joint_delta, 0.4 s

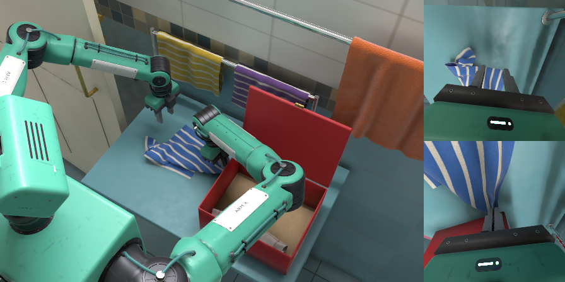R joints 75 13 -104 75 -107 86 -14, 613 -73 31, 0 -30 -95, 99 -14 4, 2. L joints 89 30 -115 83 93 -65 -45, 648 185 88, -1 0 -100, 99 -14 -1, 41. Torso joints 690. Base. Camera -87 -480 1328, 48 31 -82, 53 -85 -1

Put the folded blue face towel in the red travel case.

R500501501501499498501498 L480473505466499506481500 B500500500
